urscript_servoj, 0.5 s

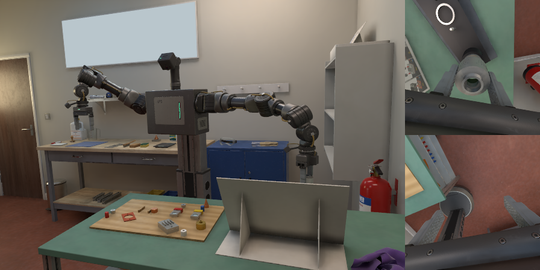R joints 140 46 -131 116 -75 29 151, 454 -364 390, 0 0 -100, 0 -100 0, 110. L joints 97 75 -128 35 -73 27 129, 315 826 170, 0 0 -100, -97 24 0, 52. Torso joints 875. Base. Camera 1616 1050 557, -87 -48 -14, -48 88 -4
servoj([2.4510, 0.8028, -2.2785, 2.0161, -1.3113, 0.5084, 2.6379]) # right
rq_move(0) # right
servoj([1.6976, 1.3064, -2.2422, 0.6040, -1.2684, 0.4647, 2.2562]) # left
rq_move(134) # left
set_torso([0.875])
set_base([0.000, 0.000, 0.0000])

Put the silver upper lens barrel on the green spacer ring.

servoj([2.4517, 0.8046, -2.2791, 2.0171, -1.3116, 0.5078, 2.6372]) # right
servoj([1.6033, 1.3061, -2.2113, 0.6208, -1.1955, 0.4904, 2.3052]) # left
rq_move(157) # left
set_base([0.000, 0.000, 0.0002])
